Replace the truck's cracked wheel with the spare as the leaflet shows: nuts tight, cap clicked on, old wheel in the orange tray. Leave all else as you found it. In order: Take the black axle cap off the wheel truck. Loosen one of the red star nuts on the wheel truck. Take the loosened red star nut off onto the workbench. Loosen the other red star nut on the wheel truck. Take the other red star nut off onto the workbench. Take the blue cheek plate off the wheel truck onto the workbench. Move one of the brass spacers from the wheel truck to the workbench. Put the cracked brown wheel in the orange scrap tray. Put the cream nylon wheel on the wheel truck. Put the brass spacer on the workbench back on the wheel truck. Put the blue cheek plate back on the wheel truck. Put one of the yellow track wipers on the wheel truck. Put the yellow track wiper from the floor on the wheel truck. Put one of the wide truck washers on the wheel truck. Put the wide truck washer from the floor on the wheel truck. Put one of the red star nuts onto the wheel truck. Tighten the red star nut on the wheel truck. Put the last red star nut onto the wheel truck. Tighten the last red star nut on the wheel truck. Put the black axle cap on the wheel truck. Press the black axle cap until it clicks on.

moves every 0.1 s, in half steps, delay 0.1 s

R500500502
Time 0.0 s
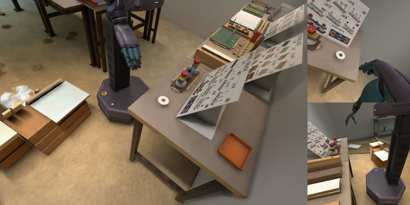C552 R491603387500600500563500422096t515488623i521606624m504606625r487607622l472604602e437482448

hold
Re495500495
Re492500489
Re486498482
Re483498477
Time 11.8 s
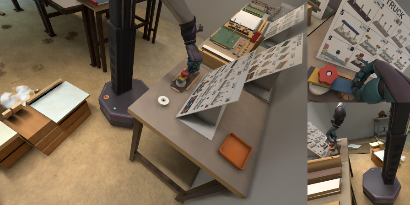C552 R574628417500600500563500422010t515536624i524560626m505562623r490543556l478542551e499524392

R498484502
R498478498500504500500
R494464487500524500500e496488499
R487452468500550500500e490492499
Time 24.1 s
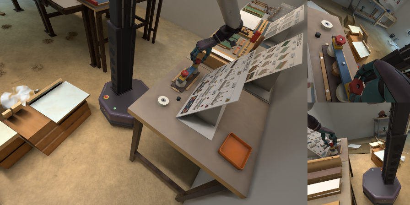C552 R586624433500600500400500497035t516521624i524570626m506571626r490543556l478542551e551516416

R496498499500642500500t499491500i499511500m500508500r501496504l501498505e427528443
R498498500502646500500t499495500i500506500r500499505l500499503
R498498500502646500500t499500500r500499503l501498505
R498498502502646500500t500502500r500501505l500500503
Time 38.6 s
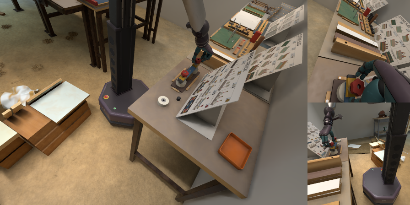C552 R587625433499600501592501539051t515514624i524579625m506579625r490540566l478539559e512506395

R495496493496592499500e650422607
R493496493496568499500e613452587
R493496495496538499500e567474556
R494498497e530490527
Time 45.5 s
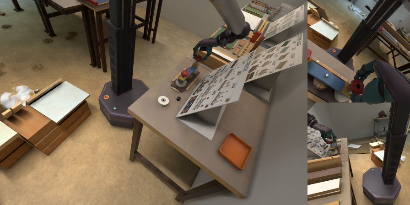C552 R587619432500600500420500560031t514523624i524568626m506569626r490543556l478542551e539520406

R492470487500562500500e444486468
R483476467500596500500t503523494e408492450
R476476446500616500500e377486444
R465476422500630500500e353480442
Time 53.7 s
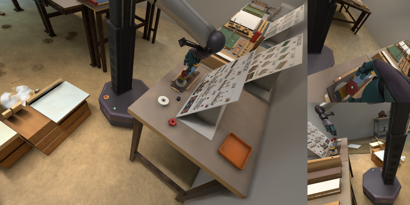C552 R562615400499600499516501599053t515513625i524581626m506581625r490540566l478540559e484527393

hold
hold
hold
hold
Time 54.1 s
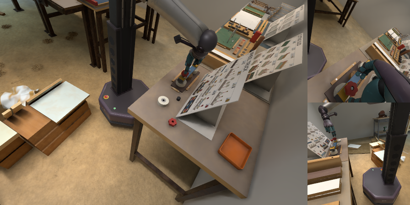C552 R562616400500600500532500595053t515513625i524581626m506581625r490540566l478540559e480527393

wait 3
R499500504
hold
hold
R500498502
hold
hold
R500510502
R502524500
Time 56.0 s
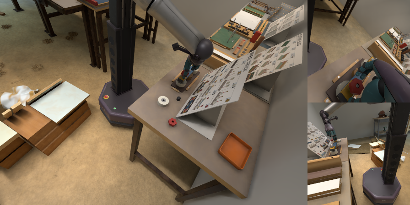C552 R563625401500600500532500595053t515513625i524581626m506581625r490540566l478540559e482532394

Rt500508500i500492500m500492500
Rt500512500i500488500m500488500
Rt500512500i500487500m500488500
Rt500508500i500495500m500492500
Rt500508498i499496499m500498499r500500499
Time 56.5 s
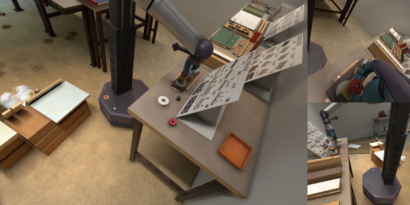C552 R563625401500600500532500595034t515522625i524571626m506571625r490540566l478540559e482532394

R498500502t501519494i498491497m500494497r500500497l501500498
Rt502528490i498486496m500489495
Rt502526491r500500497l501500497
R500498502500486500500t503528491i498484496m500486496r500500497
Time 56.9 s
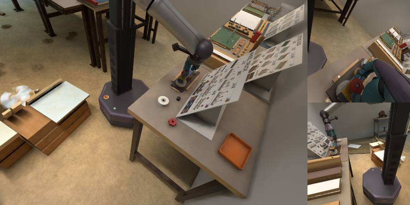C552 R563625400500600500532500595031t515524624i524570625m506570625r490540563l479540557e482533394

R499498504500444500500l500500498
R499498504500398500500r500500497l500500498
R497498504500368500500
R498498502500356502500t496528491m500489496r500501497l500501498
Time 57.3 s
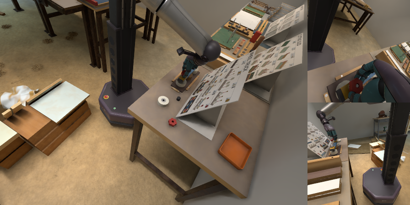C552 R563625401501600500496500600030t522524624i523569625m506568625r490540560l479540554e489533393

R496498501500354502500t492528491l500501498e621486514
R498498500500354502500
R500498502500354502500r500501498l500501498
R500498502500354502500
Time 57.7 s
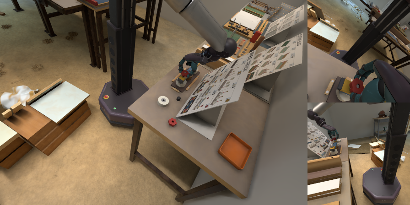C552 R563625400501600500422500563030t515524624i524569625m506570625r490541558l478541552e509530395

R499498504500354502500
R499498504500354500500t501528491i498487496m500486495r499501499
R499498504500354500500e525446508
R497498504500354500500
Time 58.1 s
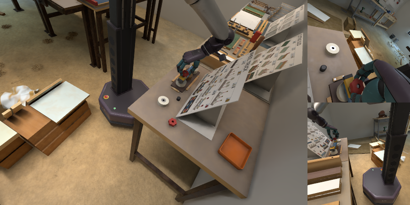C552 R563624400500600500402500482030t514524624i524568625m506570625r490542556l478542551e520522397

R497498504500354500500
R497498504500356500500e490438501
R497498504500356500500
R498498502500356498500e460434494
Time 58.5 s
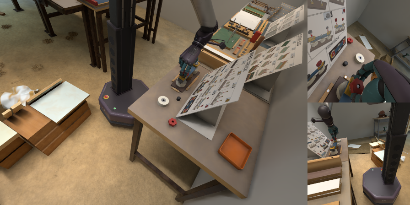C552 R563624400499600500449499414030t514524624i524568625m506570625r490542556l478542551e521512398

R498498502500354498500
R496498501500354498500e434440492
R498498502500354500500
R498498502500354500500e408462491
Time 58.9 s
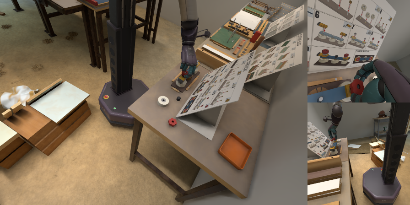C552 R563624401500600499532500405030t514523624i523568625m506569625r490542556l478542551e514501397

R497498504502354498500
R495498503502354498500
R495498505502354498500t504530490i499489497m500488495r500501500
R495498503500354500500
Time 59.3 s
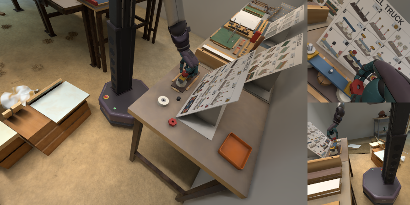C552 R564624401500600500592500462030t513522624i523567625m506569625r490542556l478542551e498496396

R494498501500354500500e368608489
R494498499500354500500
R494498499502354498500
R496498501504354499500
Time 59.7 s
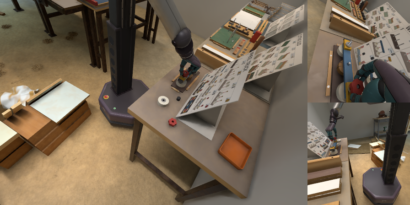C552 R563624401499600498589501545030t515523624i524567625m506569624r490543556l478542551e478509394

R498498502504356501500
R498498502502356500500
R499498504502354502500
R499498504502354502500
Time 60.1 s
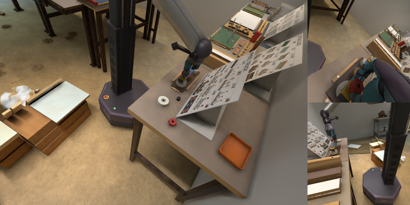C552 R563624400501600499525501597030t516524624i524568625m506569625r490543556l478542551e487521392

R499498504501354504500e631508517
R497498504502354502500
R497498504501354504500
R499498504499370504500e585482525
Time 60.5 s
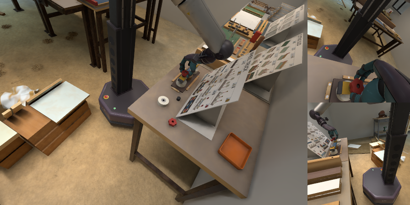C552 R563624400501600500442501582030t516523624i524568625m506569625r490543556l478542551e509522394

R499496504499412504500
R497498504500456502500t500528491i498487497
hold
hold
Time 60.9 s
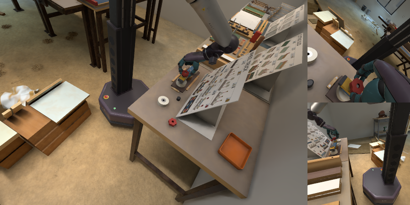C552 R563624400500600500411501545030t516524624i524569625m506569625r490543556l478542551e519520397

R497498506
Rt499526492i498488496m500488496
Rt499512498i499494499m500495499
R497496504500502500500t500499500i500501500m500501500
R497496504500534500500t500498500i500503500m500503500
R497498504500580500500t500496500i500505500m500505500
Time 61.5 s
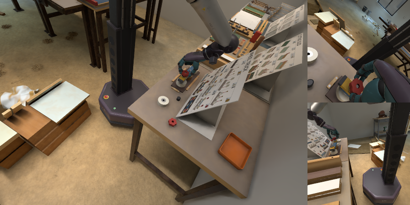C552 R563624400500600499411500545034t517521625i524570626m506571625r490543556l478542551e520520397

R498498502500620500500t499491500i500510500m500510500r500499502l500499501e426526479
R496498499502638500500m500507501r500498506l501498505
R496498499502644498500t499496500i500505500r500499504l500499504
R496498499502646498500r500497504l500499503
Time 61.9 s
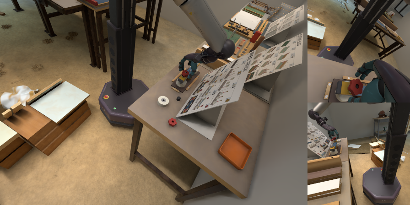C552 R563624401500600499457501590051t516513625i524579626m506579625r490541560l478540554e510522394

R498498502500646498500r500498504l500500502
R498496500500646500500t500501500
R498496502500646498500l501500502e374476504
R498498502500646498500r500501502
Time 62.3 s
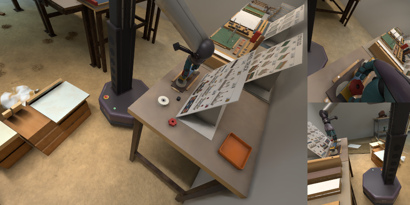C552 R563624401499600499540501592051t515514625i524580626m506580626r490539564l478540557e490521392

R497498504500646498500l500500502
R498498502500646498500l500500502
R499498504500646498500
R499498504501646496500e616386511
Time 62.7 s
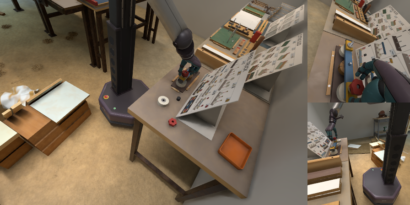C552 R563624401499600500595501530051t515514625i524580626m506580626r490540566l478540559e477511394

R498496502498648498500e647408517
R494496497498648500500
R489498494498648502500
R488500496497646504500
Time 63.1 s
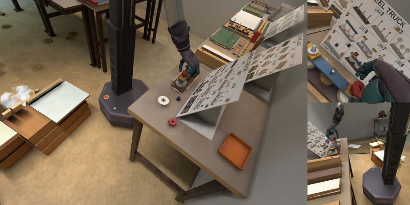C552 R564624401501600502585500447051t515514625i524580626m506580626r490540566l478539559e497495395

R490500499497646504500e610522520
R492500503497644504500e589538515
R493500505499644504500e573550513
R493500505499644504500
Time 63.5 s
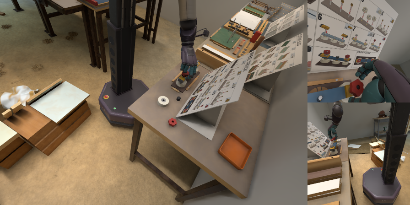C552 R563624400502600500516500401051t515514625i524580626m506580626r490540566l478539559e516497398

R495500505501646504500e542560504
R497500506502646502500
R497500508502646502500
R497498506502646502500e503568494
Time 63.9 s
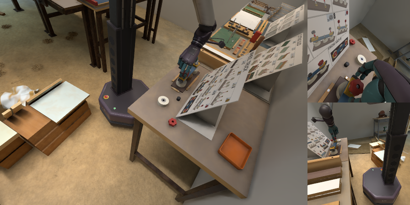C552 R563624400501600500436500423051t515514625i524580626m506580626r490540566l478539559e523507399

R497498504502646502500
R498498502502646500500
R498500502500644500500
R498500502500644500500
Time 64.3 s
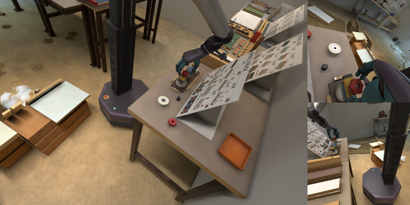C552 R563624401500600500400500498051t515514625i524580626m506580626r490540566l478539559e523517398

R498500502502644500500
R498498500502644500500
R498498500502644498500
R498498500500644500500
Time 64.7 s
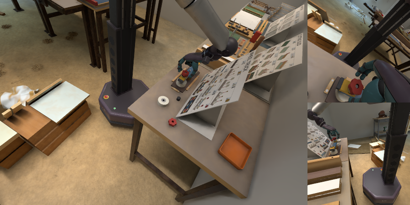C552 R563624401499600500432500574051t515514625i524580626m506580626r490540566l478539559e514525395

R498500500500644498500
R498498500500644498500
R498498500500646498500
R498498502500646498500e362490506
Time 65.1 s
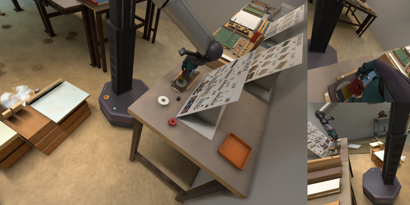C552 R563625401499600500511500599051t515514625i524580626m506580626r490540566l478539559e495527392

R498498502500646498500
R498498502498644498500
R497498504498640498500
R499498506498634498500
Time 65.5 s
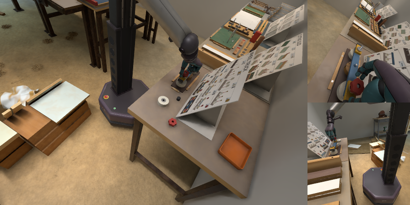C552 R563625400498600500582501557051t515514625i524580626m506580626r490540566l478539559e474522394

R501498508501630496500
R501496506501628496500e682350516
R498494498496618497500
R491494493494580501500
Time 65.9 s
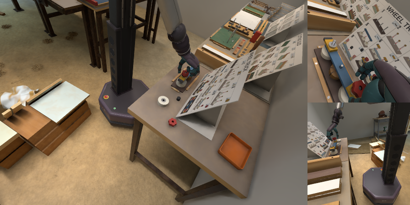C552 R564625402500600503599500484051t515514625i524580626m506580626r490540566l478539559e488500394

hold
R492498497496512501500
R496498499
hold
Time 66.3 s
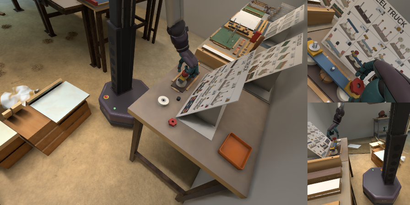C552 R563624401500600500591500459051t515514625i524580626m506580626r490540566l478539559e504492397

hold
hold
Rt500508500i500491500m501491500
R500498500t500512500i500488500m501487500
Rt500512500i500487500m500487500
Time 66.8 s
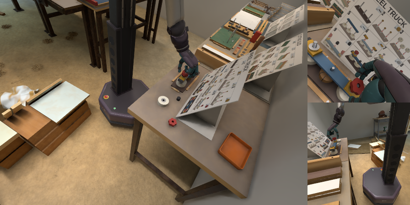C552 R563624401500600500591500459042t515518625i524575626m506575626r490540566l478539559e505491397

Rt500509500i500494500m500499499
Rt500504499i499498499m500496498
Rt501513496i498494498m500492497r500500498l501500498
Rt501521494i498489497m499488496r500500497
R500498500500494500500t501522494m499488496l501500497
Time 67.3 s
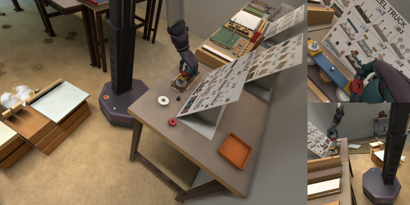C552 R563624401500600500591500459032t516523624i524569626m507570626r490540565l479540558e505491397

R502498502500458498500t501523493i499487496m499486495r500500497
R501498504502418498500i499488497r500500497l501500498
R499498504500390500500m500488496r500500497l500500498
R496498499498384500500t504525493i499491498r500500497l500500498e308662488
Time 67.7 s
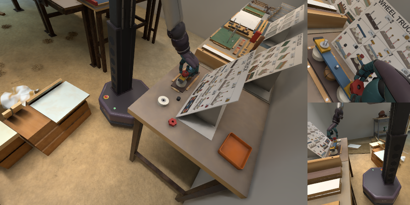C552 R564624401500600501599500486031t513522624i524566625m506568625r490540561l479540556e496495396

R495498495498380500500
R497496495500372498500r500501497l500501498
R496498497500364498500
R498498500502358498500
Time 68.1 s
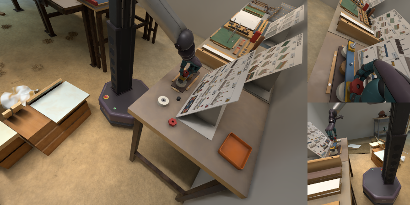C552 R563624401499600499583501556031t517523624i524568625m506569626r490541558l478540553e470521395

R500498500502354500500t500524493i498489497r500501499l500501498
R500498502502354500500
R500498502500354500500
R500498502500354500500t499523494i498488497r499501499
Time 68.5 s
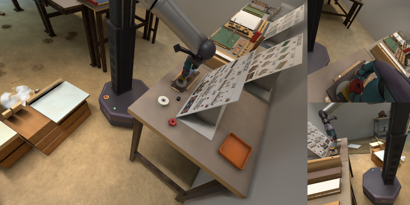C552 R563624400500600500513500599031t517523624i524569626m506569626r490542557l478541551e485531393

R502498502500352502500
R502498502500352502500
R502498502500352502500
R502498502500354502500
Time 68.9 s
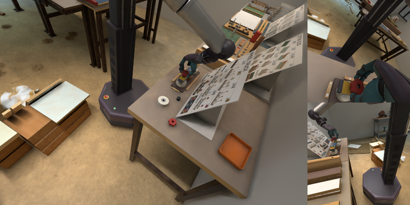C552 R563624400501600500434500575031t515523624i524568625m506569626r490542556l478542551e507529394

R502498502498354502500
R501498504498352502500
R501498504500352500500
R499498504500352500500
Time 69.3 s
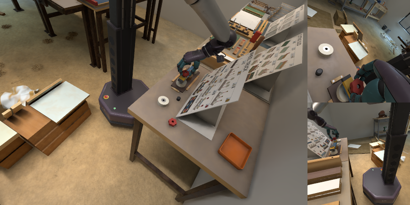C552 R563624400500600500400500499031t515523624i524568625m506569626r490542556l478542551e519522397

R499498504500354500500e509442505
R499498504500354500500
R499498504500354502500
R497498504500352500500e478434501
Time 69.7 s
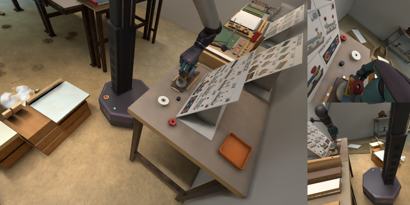C552 R563624400500600500436500423031t515523624i524568625m506569626r490542556l478542551e522512398

R497498504500354500500
R497498504500354500500e448440494
R497498504500354500500
R495498503500354500500e419454490
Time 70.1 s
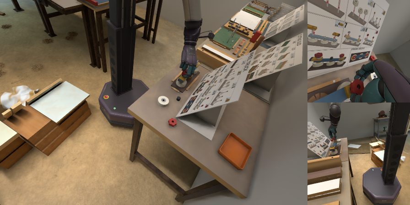C552 R564624400500600500517500401031t514522624i524567625m506569626r490542556l478542551e517501398

R497498504500354498500
R497498504500354498500
R497498504500354498500
R496498501500354500500
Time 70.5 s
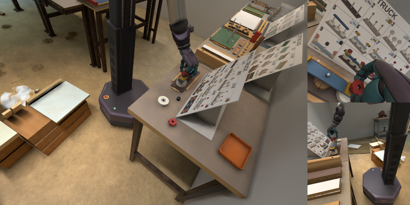C552 R564624401500600500586500448031t513522625i523567625m506568626r490542556l478542551e503495396

R496498499500354500500e343596483
R494498497500354500500t504525493i499492498m500490497r500501500
R495498495500356498500
R497498495502356498500
